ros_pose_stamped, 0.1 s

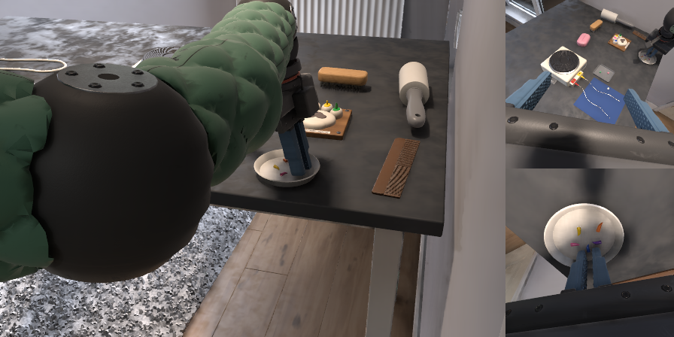R 904 47 19, 16 -21 -96, 80 60 0, 10. L 605 438 270, 81 -16 -56, -25 -97 -8, 110. Camera 569 -604 444, 32 80 -51, 92 -39 -4
right_pose: {position: {x: 0.9041, y: 0.0470, z: 0.0194}, orientation: {x: 0.446, y: 0.885, z: -0.058, w: 0.119}}
right_gripper: {position: 0.0097}
left_pose: {position: {x: 0.6047, y: 0.4384, z: 0.2698}, orientation: {x: 0.873, y: -0.128, z: 0.469, w: 0.024}}
left_gripper: {position: 0.1100}

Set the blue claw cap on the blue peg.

right_pose: {position: {x: 0.9046, y: 0.0477, z: 0.0209}, orientation: {x: 0.443, y: 0.881, z: -0.073, w: 0.148}}
right_gripper: {position: 0.0099}
left_pose: {position: {x: 0.6049, y: 0.4382, z: 0.2698}, orientation: {x: 0.874, y: -0.128, z: 0.469, w: 0.024}}
